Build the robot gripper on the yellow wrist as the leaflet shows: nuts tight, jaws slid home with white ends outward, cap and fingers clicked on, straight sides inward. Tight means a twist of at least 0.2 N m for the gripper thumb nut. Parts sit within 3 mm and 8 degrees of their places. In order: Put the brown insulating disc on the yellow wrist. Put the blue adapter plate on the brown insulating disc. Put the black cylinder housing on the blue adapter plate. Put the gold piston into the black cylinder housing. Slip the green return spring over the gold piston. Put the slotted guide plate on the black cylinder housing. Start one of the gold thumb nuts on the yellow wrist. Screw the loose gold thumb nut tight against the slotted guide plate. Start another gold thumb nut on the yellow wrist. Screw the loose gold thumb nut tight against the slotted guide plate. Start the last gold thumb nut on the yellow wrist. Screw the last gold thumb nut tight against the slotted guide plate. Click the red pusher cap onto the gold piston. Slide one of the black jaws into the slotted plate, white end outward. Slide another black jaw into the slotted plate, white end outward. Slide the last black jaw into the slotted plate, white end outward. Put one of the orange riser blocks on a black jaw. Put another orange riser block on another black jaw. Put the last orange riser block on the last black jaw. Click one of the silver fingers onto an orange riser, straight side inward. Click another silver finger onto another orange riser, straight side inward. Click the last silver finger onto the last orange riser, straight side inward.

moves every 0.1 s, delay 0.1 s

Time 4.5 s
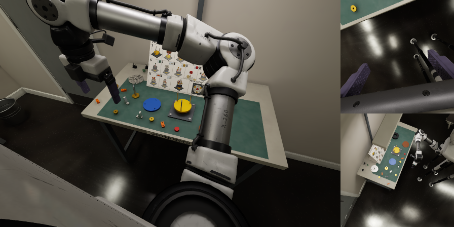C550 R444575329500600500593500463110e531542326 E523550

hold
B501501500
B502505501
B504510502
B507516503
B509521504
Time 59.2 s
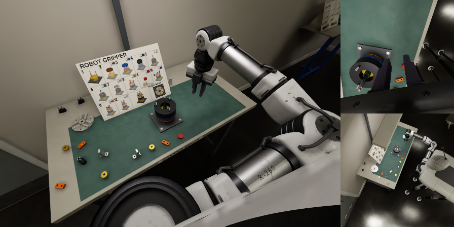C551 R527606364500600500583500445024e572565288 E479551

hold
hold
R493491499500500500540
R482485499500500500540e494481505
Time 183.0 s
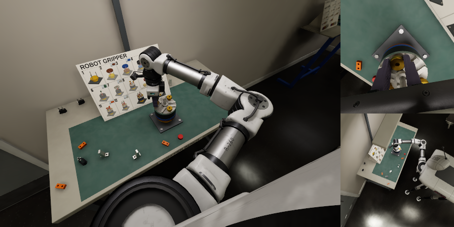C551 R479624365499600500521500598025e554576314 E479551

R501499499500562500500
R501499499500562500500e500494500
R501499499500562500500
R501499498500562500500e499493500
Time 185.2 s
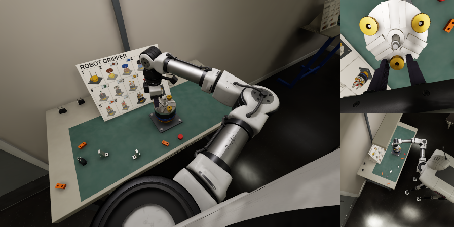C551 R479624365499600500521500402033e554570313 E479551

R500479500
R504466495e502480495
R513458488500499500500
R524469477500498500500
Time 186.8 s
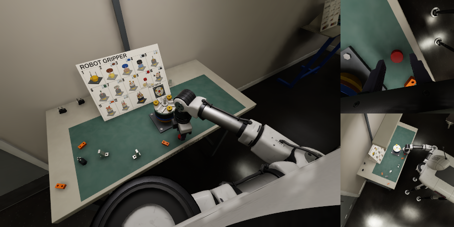C551 R510649336499600499528500404046e578586276 E479551

hold
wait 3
R500509500e499502501
R499518501501499499500e499504502
R499517501
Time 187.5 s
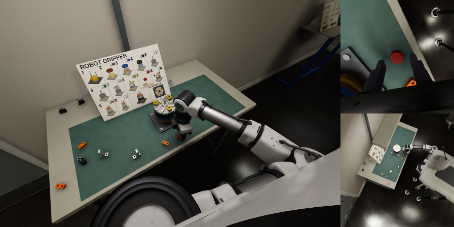C551 R510651336500600500528500404046e578587277 E479551

R500509501
hold
hold
R500500500
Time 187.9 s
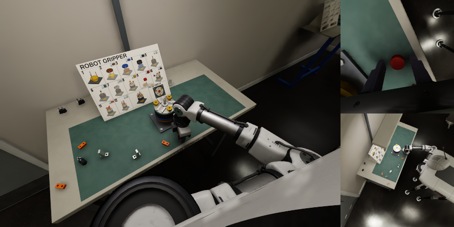C551 R510654336500600500528500404046e578588277 E479551

R500500500500500500460
R500500500500500500460
R500500500500500500460
hold
R500500500500500500460
R500500500500500500472
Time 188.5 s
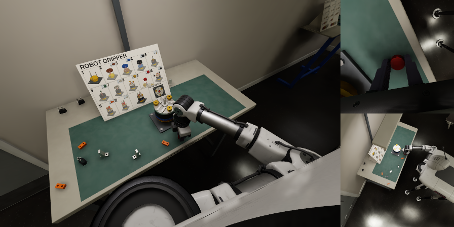C551 R510654336500600500528500404025e578588277 E479551

hold
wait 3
R500489500
R500476500
R500459500
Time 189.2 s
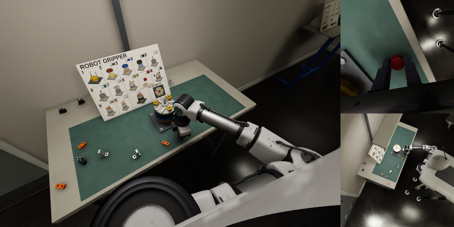C551 R510650336500600500528500404025e578586277 E479551

R499449501e501475502
R495443508e498470511
R489445516e493471521
R482451526e486474533
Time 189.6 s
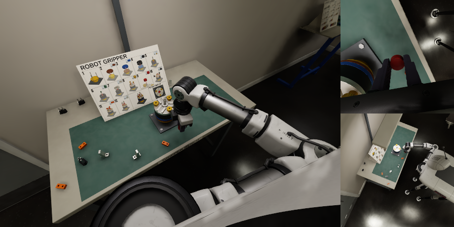C551 R508629339500600501528501404025e577576281 E479551

R477457535e480476541
R473461540e475476544
R472464541500501500500e472478543
R472471541e471481539
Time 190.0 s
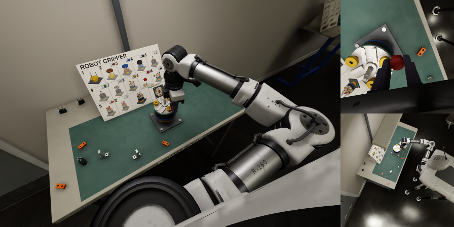C551 R498612354500600500528500404025e567565297 E479551

R475480538
R483499526
R492513513
R498514503
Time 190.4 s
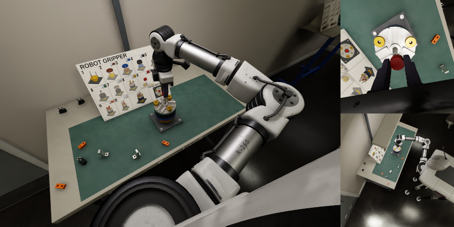C551 R490609365500600500528500404025e559564307 E479551

R500506500
hold
hold
hold
R501501501499500502500
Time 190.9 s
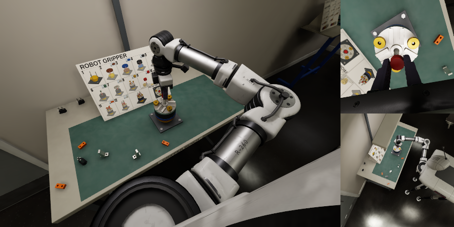C551 R490611365500600500528500404025e559564307 E479551

R501501502498500504500
R501503502
R500505501
R499506500
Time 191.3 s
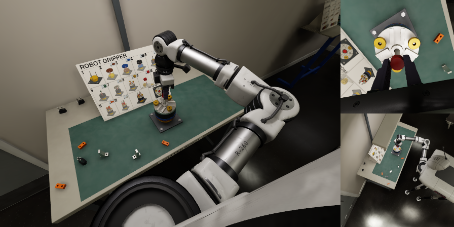C551 R490612365497600498528499404025e560567307 E479551

R499506500
R500507500
R500508500
R500509500
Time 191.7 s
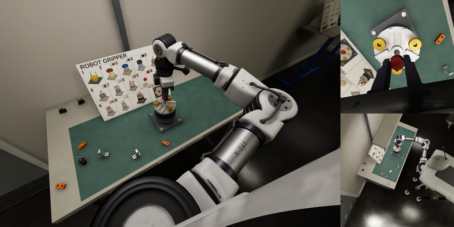C551 R490615365497600498528499404025e560568307 E479551

R500507500
R500508500
hold
hold
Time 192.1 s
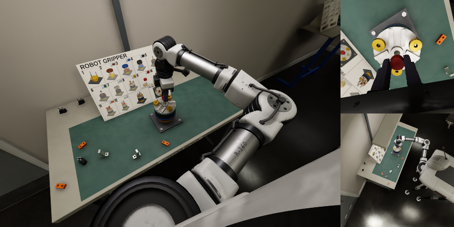C551 R490615366497600499528500404025e560569307 E479551

R500504500
R500500500
R500498500
R500497500
R500496500
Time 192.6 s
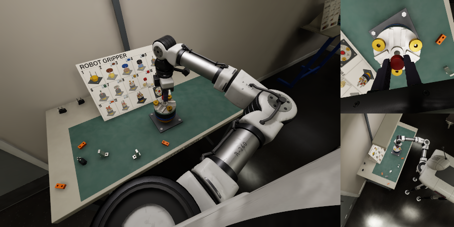C551 R490615365497600499528499404025e560568307 E479551

hold
hold
R500500500500500500511
R500501500e501498499
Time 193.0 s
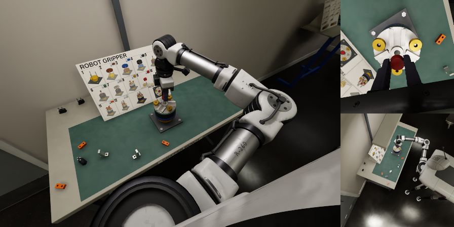C551 R490615365497600498528499404025e560568307 E479551

R500502500e501499499
R500499500e501499499
R500492500e500495499
R500484500
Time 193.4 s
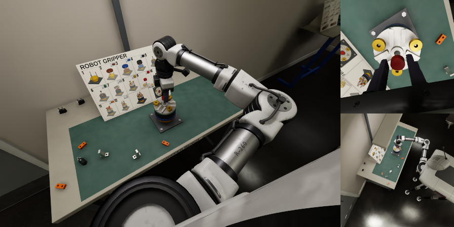C551 R490615365497600499528499404036e560568307 E479551

R500481500
R500482500
R500489500
R500496500
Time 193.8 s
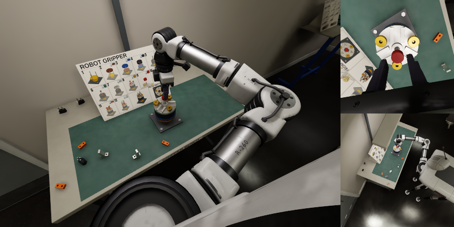C551 R490607365497600499528499404036e559564307 E479551

hold
hold
B501503500
B505510500
R500500500 B511520500
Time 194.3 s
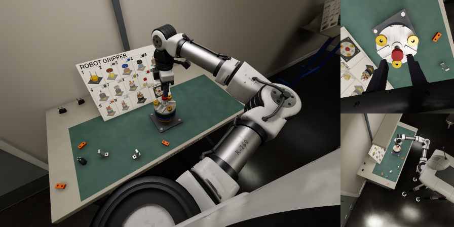C551 R490607365497600498528499404036e558564307 E479551

B516528500
B518532500
B517531500
B513525500
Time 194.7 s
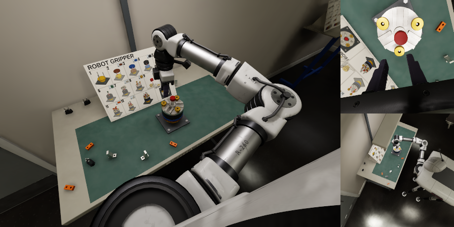C551 R490607365497600498528499404036e558564307 E479551

B508515500
hold
R502500500500500501500
R501500500
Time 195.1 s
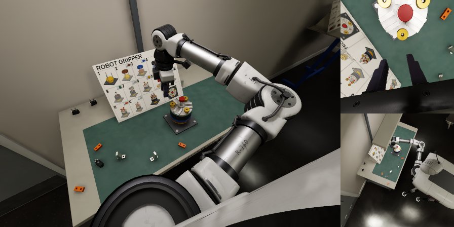C551 R490607365497600498528499404036e559564307 E479551

hold
hold
hold
hold
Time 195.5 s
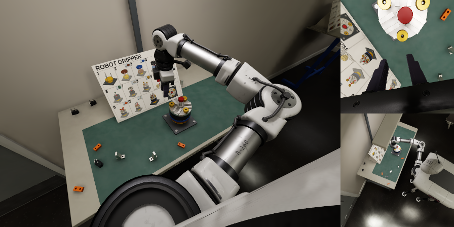C551 R490607365496600498528499404036e559564307 E479551

R499487500500500500490
R495474500
R479467502
R460472503501499500500e474481521
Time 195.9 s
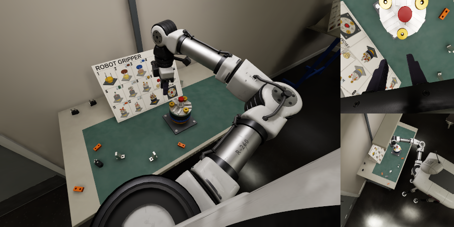C551 R489601365496600498528500404028e557560309 E479551

R443487504e465484528
R435502505502499500500
R432510505502498500500
R432511505502498500500
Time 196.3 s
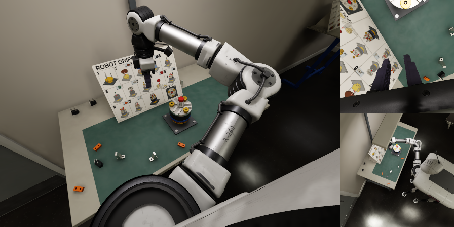C551 R466597367496600500529501404026e541557321 E479551

R433511504502499500500e451498527
R433511505503499500500e449498524
R433510505e446499521
R432511505502498501500e443503519
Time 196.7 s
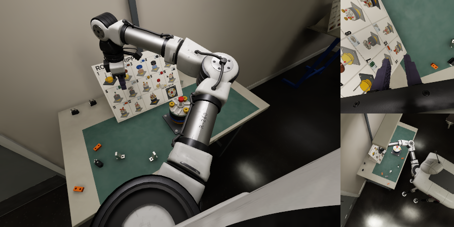C551 R439601368497600503531504405026e519556331 E479551

R432511505502498500500e440504515
R433511505502498500500e439505511
R433511505503499500500e436505507
R433511505503499501500e435506503
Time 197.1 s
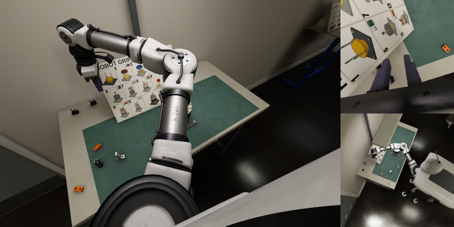C551 R412605369497600504533505406026e494558335 E479551

R432511505503499501500e435507497
R433511505502498500500e431508491
R433511505502498500500e426510485
R435514505503499500500e426510478
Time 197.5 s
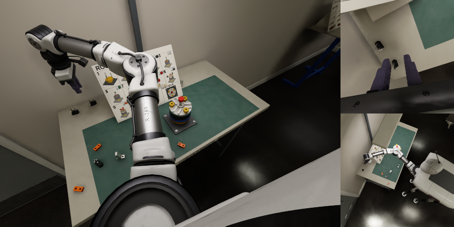C551 R384609370497600507535507407026e466561331 E479551

R443526505503499500500
R455540504
R474555503
R490560503
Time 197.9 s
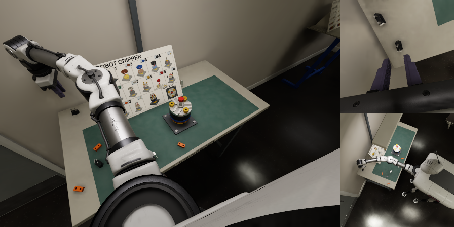C551 R363621371497600509536509407026e442570321 E479551

R500552503
R501538501
R500520500
hold
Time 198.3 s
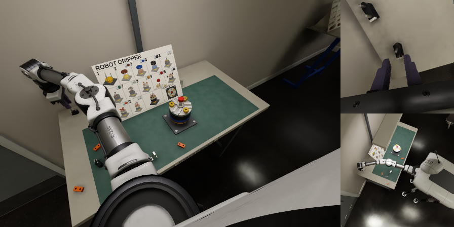C551 R362640372497600509536510407026e442579322 E479551

hold
hold
hold
R500510501500498500500e501501499
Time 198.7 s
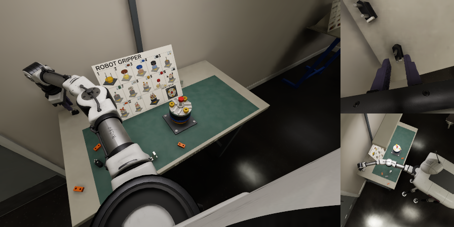C551 R362641372496600509536510407026e443579322 E479551

R499520502
R499525502500498500500
R498523502
R499516502
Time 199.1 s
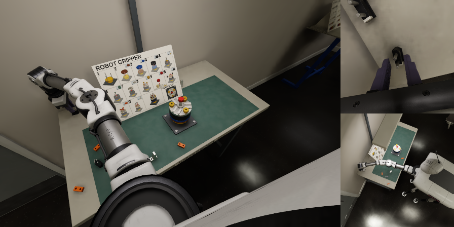C551 R361648372496600509538510408026e441583320 E479551

R500508501
R500503500
hold
hold
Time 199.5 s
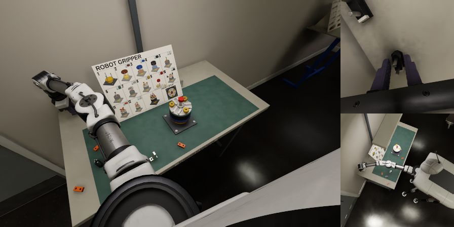C551 R361651373496599509538510408026e440584319 E479551

R499500500500500500474
hold
hold
hold
